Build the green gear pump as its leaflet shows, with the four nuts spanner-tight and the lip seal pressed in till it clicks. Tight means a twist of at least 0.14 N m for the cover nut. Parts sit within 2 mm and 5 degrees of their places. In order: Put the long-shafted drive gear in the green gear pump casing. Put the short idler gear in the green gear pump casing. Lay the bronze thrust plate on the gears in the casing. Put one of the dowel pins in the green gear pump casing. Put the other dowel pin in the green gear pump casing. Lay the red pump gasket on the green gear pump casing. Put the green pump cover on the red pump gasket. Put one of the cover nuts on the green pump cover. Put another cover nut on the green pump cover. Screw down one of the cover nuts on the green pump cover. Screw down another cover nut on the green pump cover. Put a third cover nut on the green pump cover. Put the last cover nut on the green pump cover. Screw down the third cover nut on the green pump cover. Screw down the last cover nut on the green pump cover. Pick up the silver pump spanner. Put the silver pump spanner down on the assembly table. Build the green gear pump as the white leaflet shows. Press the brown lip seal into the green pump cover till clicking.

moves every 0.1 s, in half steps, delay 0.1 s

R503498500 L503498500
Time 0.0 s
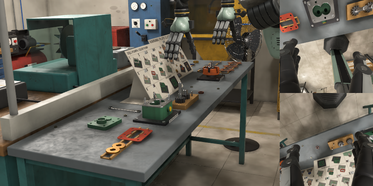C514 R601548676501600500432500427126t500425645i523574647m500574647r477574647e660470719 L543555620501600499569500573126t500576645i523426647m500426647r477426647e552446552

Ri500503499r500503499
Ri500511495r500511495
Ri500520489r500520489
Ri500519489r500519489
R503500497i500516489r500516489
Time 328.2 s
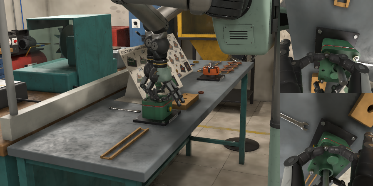C514 R514603647500600500600500510007t500486629i523589640m500511630r477587641e557502699 L520605618500600500407500536007t500514629i523414641m500489630r477412640e487490567

R502500499500488500500t500501499i500503499m500498499r500501500 L502500499500488500500t500498499i500499500m500504499r500499499
R502500499500472500500t500499500i500502499m500501500r500504498 L502500499500474500500t500501500i500496498m500500499r500495497
R502498499500438500500i500502499 L502500499500438500500m500499500
R502498499502410499500t500499500e488480492 L502500499502408499500t500502500e494522489
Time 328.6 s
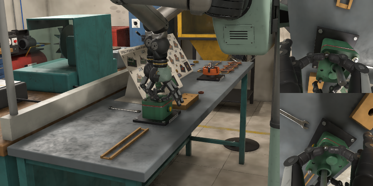C514 R514603647500600500598500520007t500486629i523588640m500511630r477586642e557502699 L520605618500600500404500528007t500514629i523416642m500489630r477414641e487491567

R500498497500432500500t500499500m500502500 L502500499503430500500m500498500
R500498497500472500500t500497500m500503500 L502500499501472502500t500503500m500497500
Rm500504500 Lm500497500
R502498499t500498500i500505496m500503500r500506496 Lt500501500i500497498r500497498
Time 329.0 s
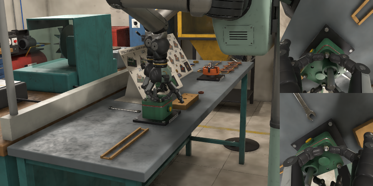C514 R514603647500600500579500561011t500484629i523589640m500513630r477587641e556499699 L520605618500600500402500481011t500516629i523414641m500487630r477411639e486494566

R502498499500496500500t500503500i500513489m500499500r500516488 L502498499500496500500t500497500i500483488m500501501r500486490
R502498499500456500500t500502500i500512490 L502498499500456500500t500499500m500500501
R502498499500414500500t500507497i500505496m500491496r500506495 L502498499502414499500t500495498i500491493m500506497r500493494
R502498499500420500500t500502500i500504497m500498500r500503497 L500498497502422499500t500494497i500501501m500509495r500501501
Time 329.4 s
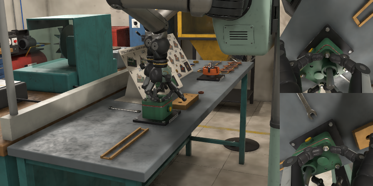C514 R514603648500600500570500571012t500484629i523599632m500514630r477599632e556498698 L520605619500600500405500468012t500516629i523401632m500486631r477400632e486495566

R502498499500456500500t500501499i500502499m500498499 L502498499500458500500t500496499i500503503m500505498r500504503
R502498499500516500500t500506496i500497503m500491495r500497502 L503498497500516500500t500496499i500504503m500504499r500505504e504494505
R504498499500570500500t500511493i500494505m500483490r500494505e500512500 L503500497500568500500t500496498i500502502m500506497
R503500497500594500500t500512493i500494505m500483489r500494505 L503500497500594500500t500494498i500502502m500507497r500504503
